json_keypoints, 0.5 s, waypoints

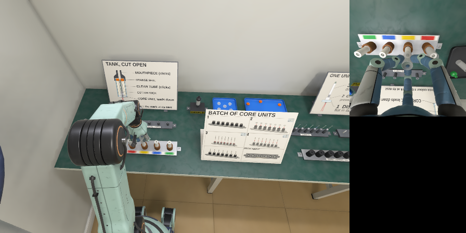R 392 32 123, -1 -2 -100, 50 86 -2, 17, tips 0 -17 145, 14 7 145, -14 8 145. Base. Camera -31 -171 996, 54 4 -84, 4 -100 -2
{"arm": {"points": [393.9, 34.3, 243.0, 383.2, 16.1, 123.5, 401.6, 47.9, 122.6], "thumb": [0.0, -17.1, 145.4], "index": [14.1, 7.0, 145.2], "middle": [-13.9, 8.5, 145.4]}, "base": [0.0, 0.0, 0.000]}

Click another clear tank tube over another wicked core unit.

{"arm": {"points": [395.3, 32.7, 232.7, 384.7, 17.0, 113.0, 401.8, 46.4, 112.4], "thumb": [0.0, 8.1, 130.5], "index": [-16.5, -9.3, 121.3], "middle": [17.0, -9.6, 120.4]}}
